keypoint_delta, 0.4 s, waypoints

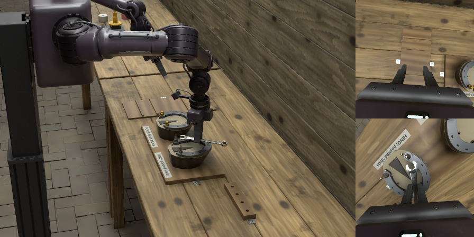R 86 922 1670, 0 100 -1, 36 0 93, 13. L -51 860 2130, 41 90 10, 25 -1 -97, 44. Camera 1029, 1 45 89, 100 -2 0

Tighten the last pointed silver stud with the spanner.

R498512500504499513495499488 L500500499501500500501499500
